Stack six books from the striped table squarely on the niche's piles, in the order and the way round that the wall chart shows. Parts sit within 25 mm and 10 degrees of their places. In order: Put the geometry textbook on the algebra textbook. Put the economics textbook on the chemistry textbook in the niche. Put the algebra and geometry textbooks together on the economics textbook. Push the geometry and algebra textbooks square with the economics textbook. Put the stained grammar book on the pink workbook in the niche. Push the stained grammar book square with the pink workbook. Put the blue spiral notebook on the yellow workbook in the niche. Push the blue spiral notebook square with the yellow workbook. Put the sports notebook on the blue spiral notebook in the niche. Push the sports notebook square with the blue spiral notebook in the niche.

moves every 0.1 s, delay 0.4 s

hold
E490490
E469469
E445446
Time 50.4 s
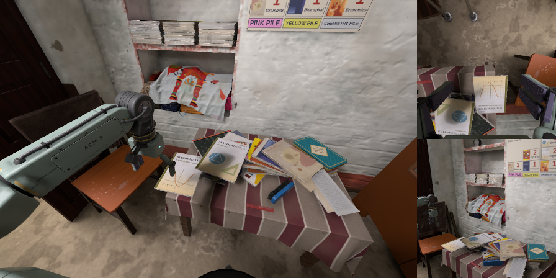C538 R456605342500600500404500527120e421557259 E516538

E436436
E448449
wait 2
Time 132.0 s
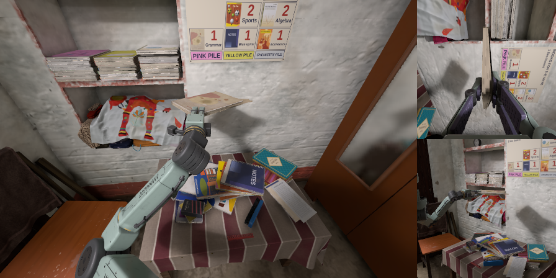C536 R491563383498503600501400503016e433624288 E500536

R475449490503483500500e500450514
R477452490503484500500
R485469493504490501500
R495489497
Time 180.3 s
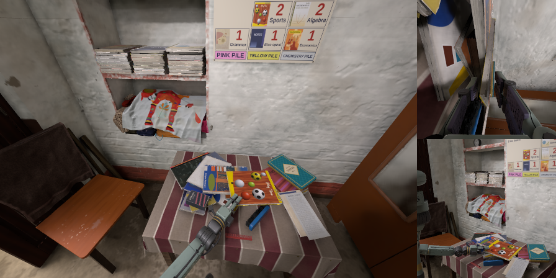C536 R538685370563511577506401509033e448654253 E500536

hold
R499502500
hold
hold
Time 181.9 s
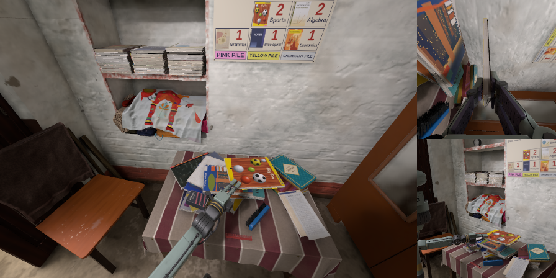C536 R533653373561504579502400503012e444650251 E500536

R480448513504495497500e502500515
R479448512504495498500e500498517
R477446511503495498500
R477446509503494498500
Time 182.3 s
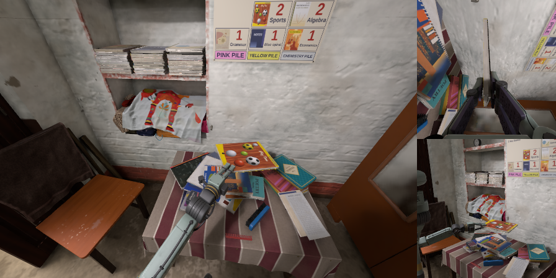C536 R524631380553504584502400504012e445651254 E500536

R477446506503492498500
R478448504504491498500
R477446503504487499500
R477448502503484499500
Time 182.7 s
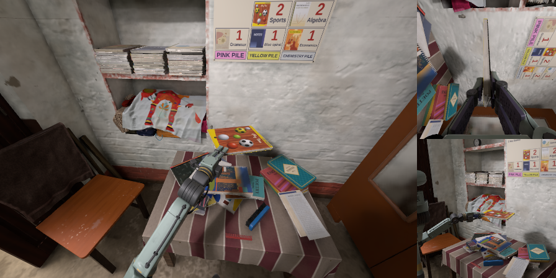C536 R516610385547504588502400503012e443648263 E500536

R476446500503482499500
R476447498504482499500
R474446495504481499500
R475447494504482499500
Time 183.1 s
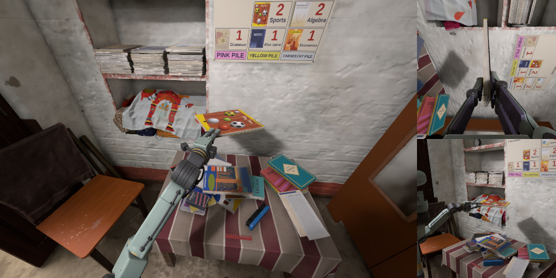C536 R506588387533504594502400503012e441642274 E500536

R475446493504482500500
R476448492504482500500
R475447492504482500500e498448525
R476447492503482500500e498447520
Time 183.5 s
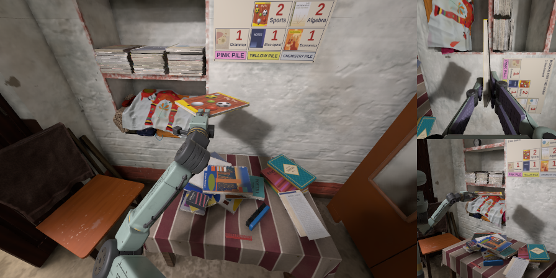C536 R495566386505504600501400504012e439628292 E500536

R474445491503482501500
R477449491503483501500
R485468494504489501500
R495487498
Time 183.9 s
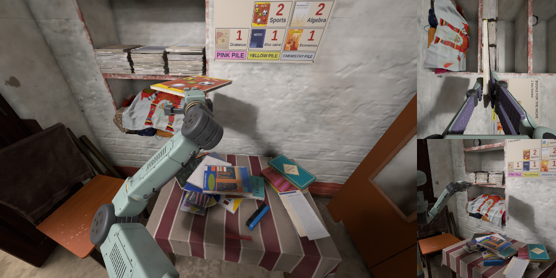C536 R485544383477503597500400503012e437606306 E500536

hold
hold
B501501500
B506504503
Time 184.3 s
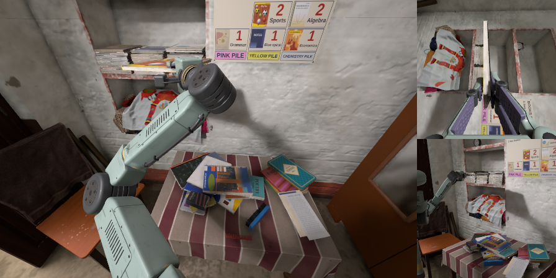C536 R476525379455503589499400503012e439585312 E500536

B517510508
B529518514
B539525518
B547530521
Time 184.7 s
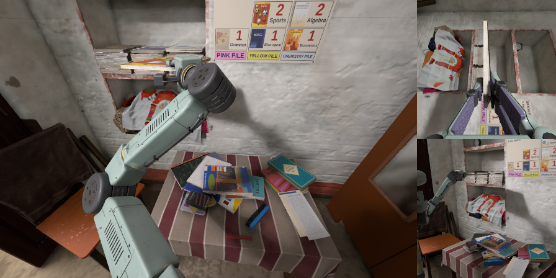C536 R476525379455502589499400502012e439585312 E500536

R499499500 B551533523
R501498499504500501500 B553534525
R499500500 B550533524
B545529521
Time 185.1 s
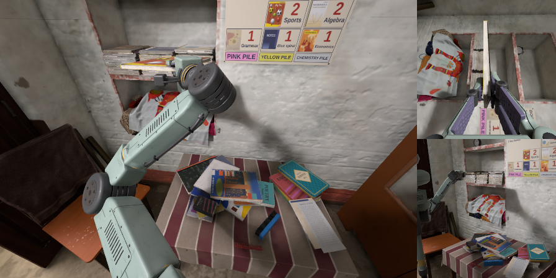C536 R476525379455502589499400502012e439585312 E500536

B538524518
R500498499503500501500 B526517513
R502497498 B515510508
hold
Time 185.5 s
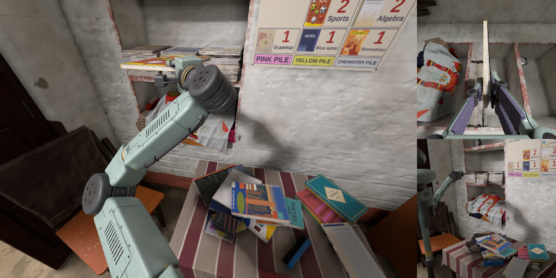C536 R476525379455501589499400501012e439586311 E500536

hold
hold
hold
hold
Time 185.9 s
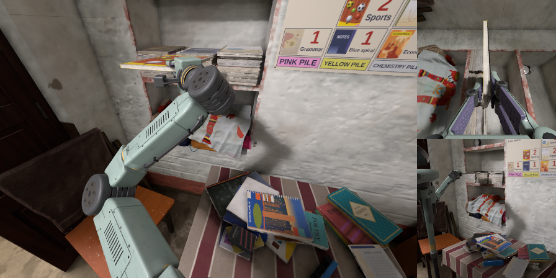C536 R476525379455501589499400501012e439586311 E500536

hold
hold
R509491518503497501500
R519485537503494501500
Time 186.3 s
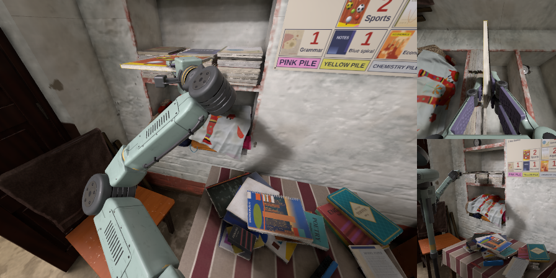C536 R476525379455501589500400501012e439586312 E500536

R526484547503493501500
R524486546503494501500
R520488545503496501500
R519491545503498502500e527484515
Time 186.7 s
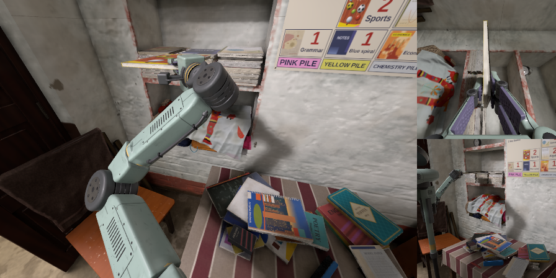C536 R478523384452501588499400500012e441585313 E500536

R516497546
R514499546
R513500547
R514499547
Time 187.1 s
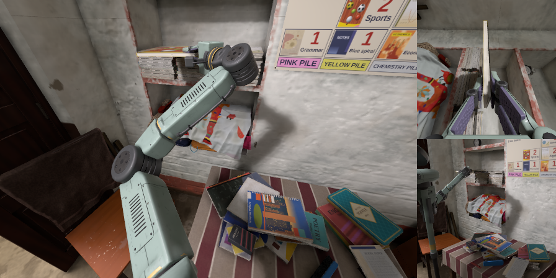C536 R487518404444501583499400500012e455575324 E500536

R514500547503500501500
R514501546
R513500546
R514500545
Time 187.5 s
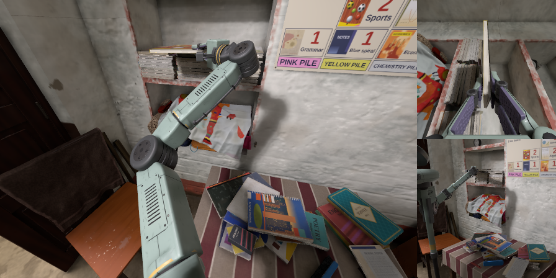C536 R493518425444500583500400500012e466571329 E500536

R513502541
R511504535
R508507526
R506510517
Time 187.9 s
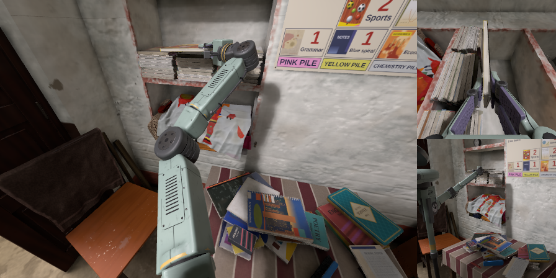C536 R498520445444500583499400500012e481567334 E500536

R504510509
R502507504500500501518
R500503501
R500501500
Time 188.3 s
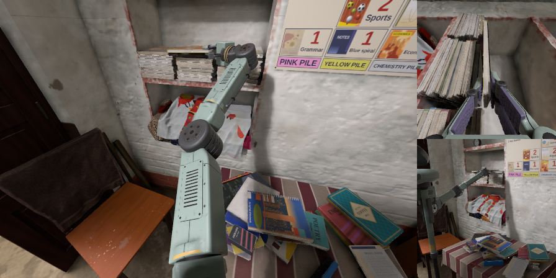C536 R501523458444500583500400500012e497563336 E500536

hold
hold
hold
hold
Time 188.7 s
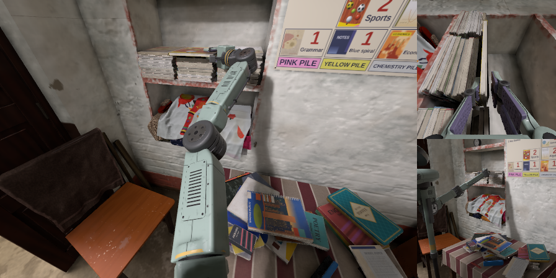C536 R502526460444500583500400500023e499564336 E500536

hold
hold
hold
R501500499
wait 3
R491501493500507500500e463509499
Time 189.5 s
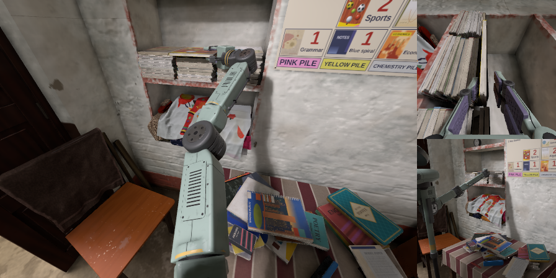C536 R502526460444499583500400500030e499564336 E500536

R481501485500514500500
R472501480499517499500
R473499480500519500500
R476499483500519500500
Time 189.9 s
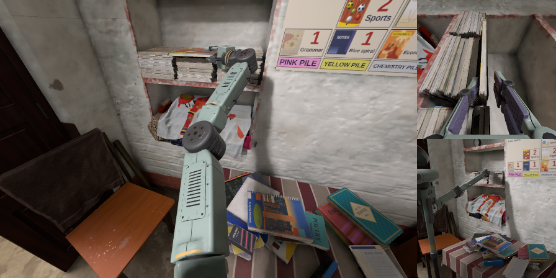C536 R502526460444500583500400500030e499564336 E500536

R475500489500519500500
R476500495500520500500
R478500500500520500500
R479500502500520500500
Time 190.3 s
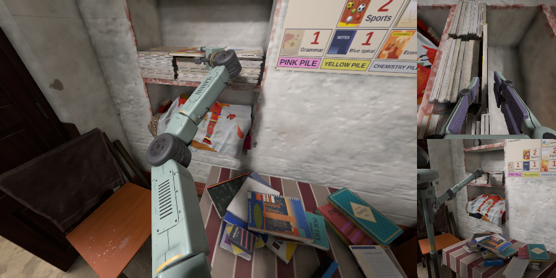C536 R494526453464500593500400500030e471573332 E500536

R479500503500519500470
R484500502498516500500
R493499502495512500500
R501500502494509501500
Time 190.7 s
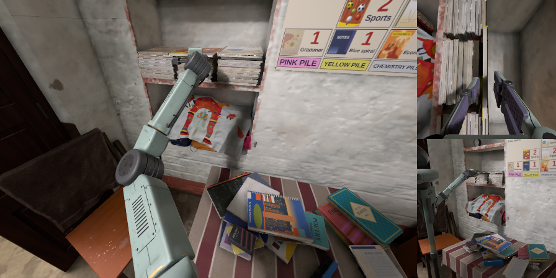C536 R484526450491500600500400500030e454579324 E500536

R502501502493508501500
R501501505495506501500
R502500508
R505501515
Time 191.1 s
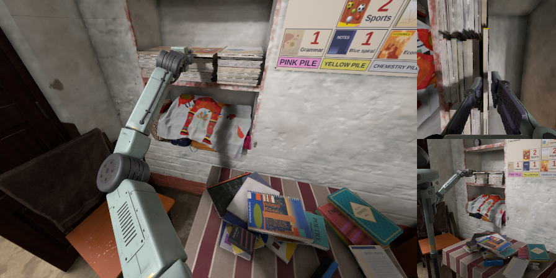C536 R477526451514504599500400504015e448576320 E500536

R506500522e519487511
R508500527
R508500529500500500500
R507501525
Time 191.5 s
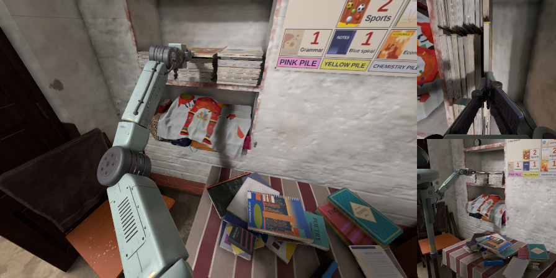C536 R478526453522510597502401510000e450572321 E500536

R505500520
R503500512
R501500505
hold
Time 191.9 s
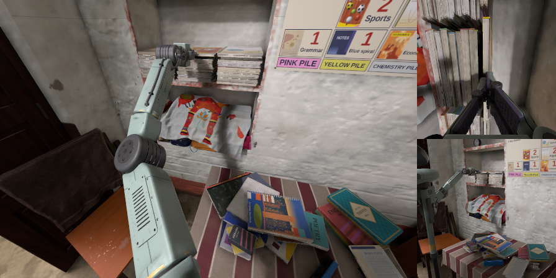C536 R481527464523510597503401510000e461566327 E500536

hold
R496498483
R492498465
R487499456
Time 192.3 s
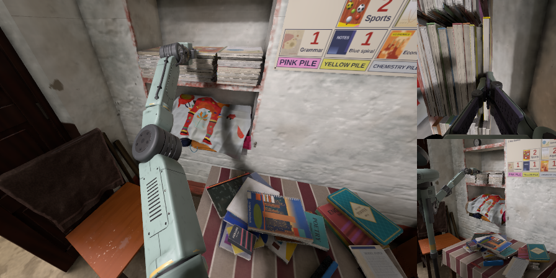C536 R482527469523510597503401510000e469562330 E500536

R489501455500500500540e453519473
R490510458499501500540
R490520463499501500540
R491529467500501500540
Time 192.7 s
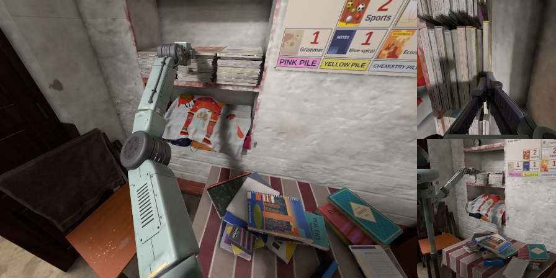C536 R481526462522510597503401510000e459567326 E500536

R492535470500500500540
R492539470499500500540
R492538470499501500540e480533473
R492538470500501500540e482533471
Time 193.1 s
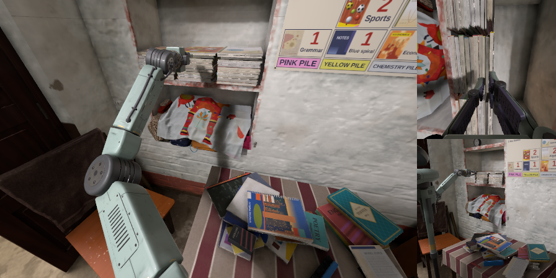C536 R476530445522510597503401510012e442576315 E500536

R492536471500500500540
R495525480499500500540
R498511492499501500534
hold
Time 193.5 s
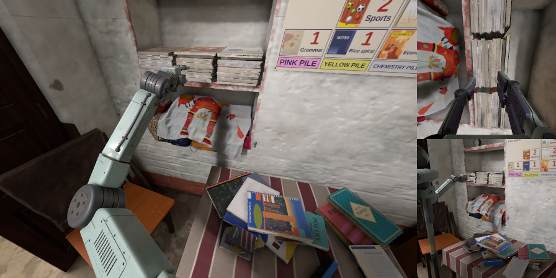C536 R473545432522510597503401510048e432592304 E500536

hold
hold
hold
hold
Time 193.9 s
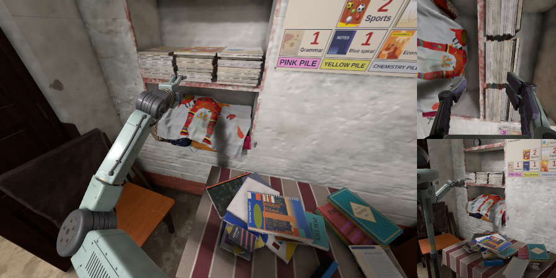C536 R471555423522510597503401510084e428601296 E500536

hold
hold
hold
hold
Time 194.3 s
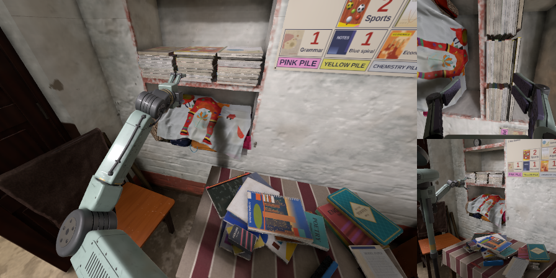C536 R471555423523511597503401510100e428601296 E500536

hold
hold
hold
hold
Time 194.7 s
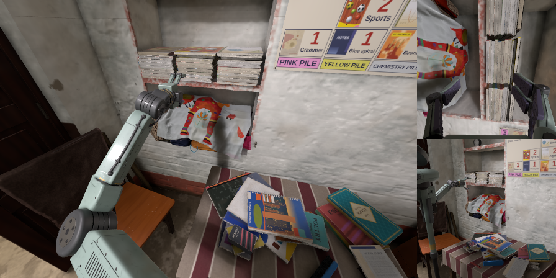C536 R471555423523511597503401510100e428601296 E500536

hold
hold
hold
hold
